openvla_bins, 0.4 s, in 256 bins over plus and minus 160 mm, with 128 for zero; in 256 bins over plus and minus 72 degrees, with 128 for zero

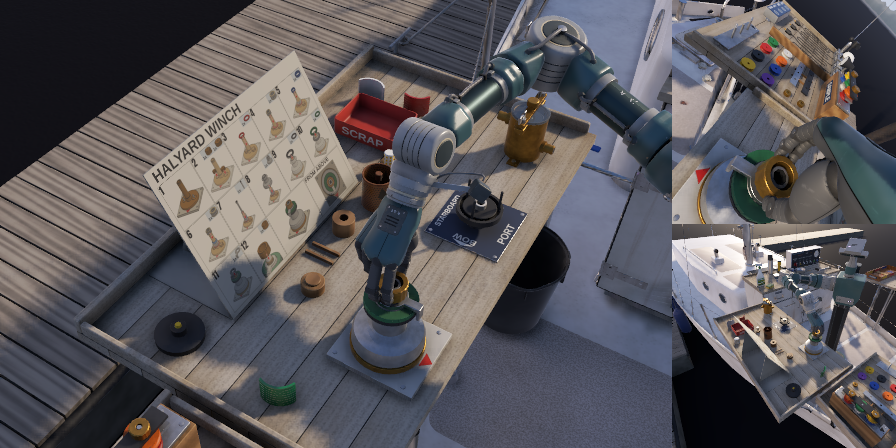R 86 93 1223, 0 71 70, -52 60 -61, 40, tips 16 17 125, 24 72 126, 6 71 125, -10 43 56, -22 42 51. Base. Camera 1094, 1 -71 -71

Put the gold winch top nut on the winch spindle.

128 127 128 128 159 158 67 128 128 128 128 128 128 128 128 128 128 128 128 128 128 128 128 128 128
